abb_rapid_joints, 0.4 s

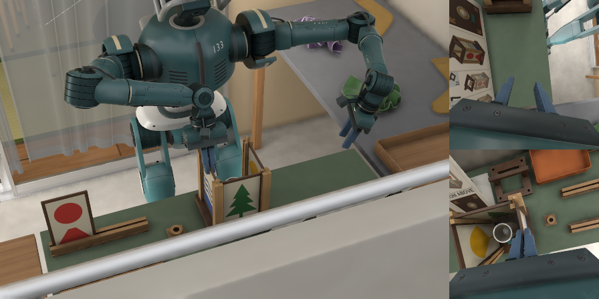R joints 119 27 -109 125 -93 74 100, 392 -66 218, 35 -1 -94, -4 -100 0, 4. L joints 104 79 -103 103 -68 89 -86, 384 361 188, -12 -32 -94, -94 34 0, 42. Torso joints 374. Base. Camera 1559 -474 1378, -70 27 -66, 36 93 0
T_ROB_R: MoveAbsJ [118.7,26.6,-109.1,124.8,-92.6,73.9,99.5], vmax, fine, tool0;
T_ROB_R: g_MoveTo 3.9;
T_ROB_L: MoveAbsJ [103.6,79.2,-102.7,103.4,-67.6,88.8,-86.2], vmax, fine, tool0;
T_ROB_L: g_MoveTo 42.3;
Set_torso [374.2];
Set_base [0.0,0.0,0.0];

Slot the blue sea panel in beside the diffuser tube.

T_ROB_R: MoveAbsJ [118.1,26.3,-109.7,125.2,-94.1,73.5,100.3], vmax, fine, tool0;
T_ROB_R: g_MoveTo 0.0;
T_ROB_L: MoveAbsJ [103.6,79.2,-102.7,103.3,-67.6,88.8,-86.2], vmax, fine, tool0;
Set_base [-0.2,-0.1,0.0];
